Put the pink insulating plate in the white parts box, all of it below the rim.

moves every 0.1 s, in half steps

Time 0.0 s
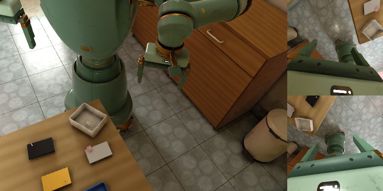C550 R419603373501600499401501512110e356559407 L524621361500600500401500513110e578574410

L500498500500500500460
L487500493500496500460
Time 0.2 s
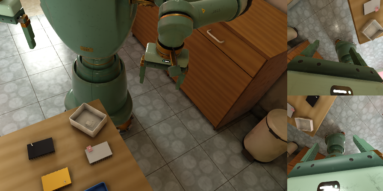C550 R419603373501600499401501512110e356559407 L524620361500600500401500513082e578574410

L469502481500490500460
R499498503 L446508463500482500478
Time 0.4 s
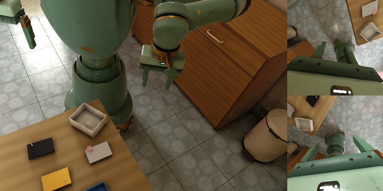C550 R419603373501600499401501512110e356559407 L520621358500600500400500508048e575573407

L429516450500474500500
L419526444498470501500
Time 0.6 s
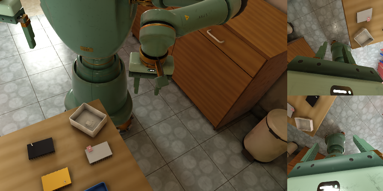C550 R419603373501600499401501512110e356559407 L512623352501600501400501498048e569570401

L418534442498470501500
L419540444498470501500
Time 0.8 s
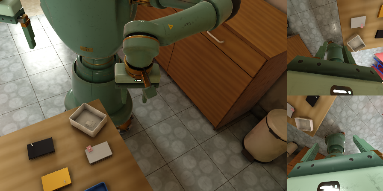C550 R419603373501600499401501512110e356559407 L504627346501600501401501487048e562570394

L422546445498470501500
L424552448498470501500
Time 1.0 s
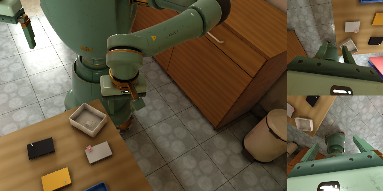C550 R419603373501600499401501512110e356559407 L496632341500600501403501477048e554570388

L427558449498470501500
L431564453498470501500
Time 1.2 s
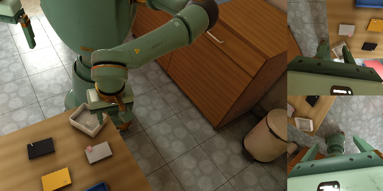C550 R419603373501600499401501512110e356559407 L488638335500600501406501466048e546572382

L436570453496470500500
L444568460496472500500
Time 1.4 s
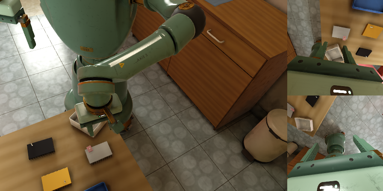C550 R419603373501600499401501512110e356559407 L482646331501600501410501457048e537576378

L455564468498476501500
L470554478498480501500
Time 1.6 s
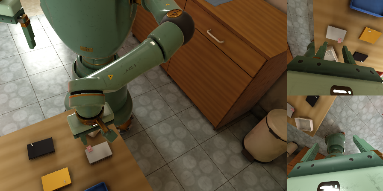C550 R419603373501600499401501512110e356559407 L477652328500600501414501449048e531580375

L479544486498484501500
L489526492
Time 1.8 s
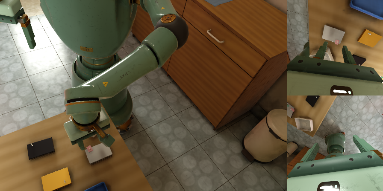C550 R419603373501600499401501512110e356559407 L475657327500600501417501445048e528583374

L496510497498496501500
L500500500
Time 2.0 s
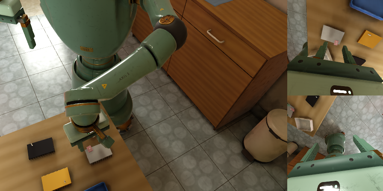C550 R419603373501600499401501512110e356559407 L475657326500600500417500444048e527584374

hold
hold
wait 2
